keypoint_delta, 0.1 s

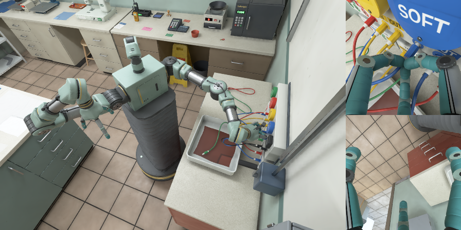R -399 691 494, 0 100 0, 100 0 8, 142, tips 0 -82 147, 71 41 147, -71 41 147. L 424 923 560, 74 55 40, 59 -22 -78, 1, tips 0 10 131, 8 -2 135, -7 0 135. Base. Camera 1132, -6 79 61, 100 8 0

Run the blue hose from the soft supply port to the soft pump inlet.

R500500500500500500500500500 L500503508514490478512494487t500495497i483507487m517506487 B500500500
